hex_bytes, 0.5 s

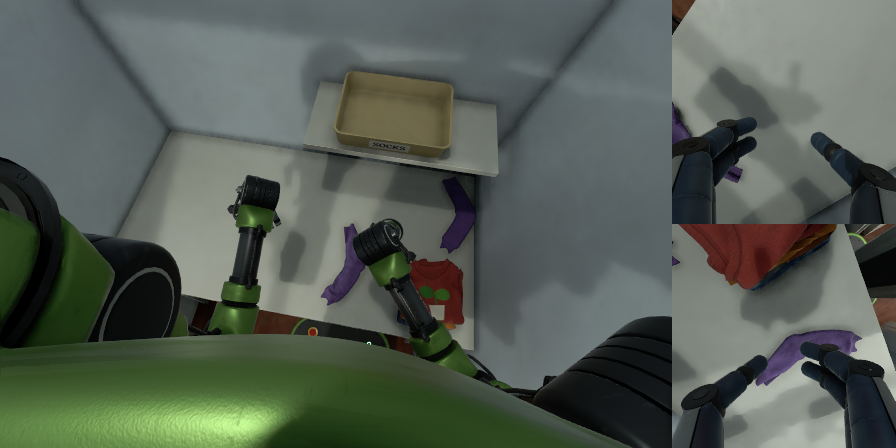R 123 799 258, -1 100 -1, -59 -1 -81, 34, tips 0 -26 145, 12 25 147, -12 25 146. L -204 795 377, 0 100 0, -52 0 85, 56, tips 0 37 146, 12 -36 147, -12 -36 147. Base. Camera 967, 0 92 40, 100 0 0

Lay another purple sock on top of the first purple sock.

A2B44C7EA800800800BB28008008008008008008008008008008008008008008008E2800800800800800800800800800800800800
